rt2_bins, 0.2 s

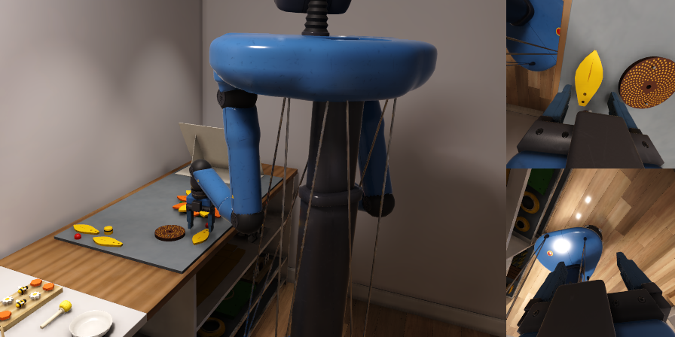R 240 -215 769, 0 0 -100, 0 -100 0, 94. L 315 255 801, 1 0 -100, 64 77 0, 70. Base. Camera -1100 683 1527, 87 -39 -32, -40 -92 4

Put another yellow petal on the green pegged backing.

0 128 128 128 128 128 128 0 114 133 127 129 128 120 65 128 128 128
